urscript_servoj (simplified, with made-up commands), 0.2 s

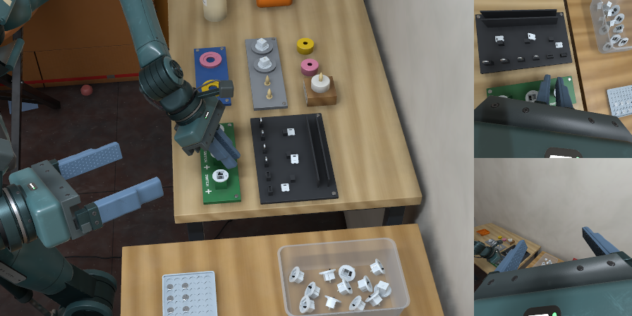R joints 55 74 -11 140 -104 50 15, 401 -185 1281, 81 58 -7, 56 -74 37, 110. L joints 83 61 -107 124 -141 57 71, 463 214 860, 56 -10 -82, -18 -98 0, 12. Torso joints 375. Base. Camera 592 -748 1946, -8 66 -75, 100 9 -3
right: servoj([0.9580, 1.2925, -0.1874, 2.4443, -1.8198, 0.8752, 0.2541])
right: rq_move(0)
left: servoj([1.4530, 1.0593, -1.8727, 2.1719, -2.4525, 0.9971, 1.2402])
left: rq_move(227)
set_torso([0.375])
set_base([0.000, 0.000, 0.0000])

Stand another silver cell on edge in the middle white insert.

right: servoj([0.9651, 1.2895, -0.1902, 2.4417, -1.8175, 0.8801, 0.2529])
left: servoj([1.5794, 1.1121, -1.9846, 2.0593, -2.1877, 0.7105, 0.7395])
set_torso([0.374])
set_base([0.000, 0.000, 0.0003])
